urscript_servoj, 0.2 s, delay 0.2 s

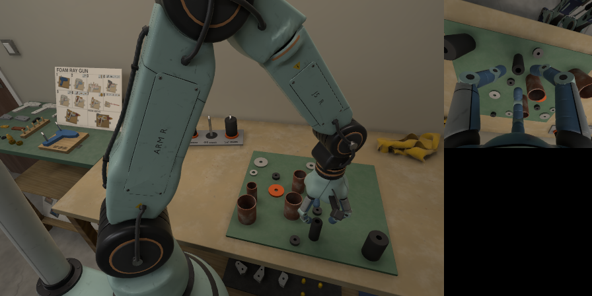R joints 53 18 123 8 35 -132, 231 -324 119, 0 -1 -100, 30 95 -1, 47, tips 0 -32 146, 28 16 147, -28 16 147. Torso joints 300. Base. Camera -204 -253 664, 73 29 -62, 30 -95 -9
servoj([0.9322, 0.3224, 2.1396, 0.1422, 0.6157, -2.3093])
rq_move(170)
set_thumb([0.000, -0.032, 0.146])
set_index([0.028, 0.016, 0.147])
set_middle([-0.028, 0.016, 0.147])
set_torso([0.300])
set_base([0.000, 0.000, 0.0000])

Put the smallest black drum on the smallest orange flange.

servoj([0.9262, 0.3748, 2.1484, 0.1538, 0.5546, -2.3177])
rq_move(200)
set_thumb([0.000, -0.027, 0.145])
set_index([0.021, 0.012, 0.145])
set_middle([-0.021, 0.012, 0.145])
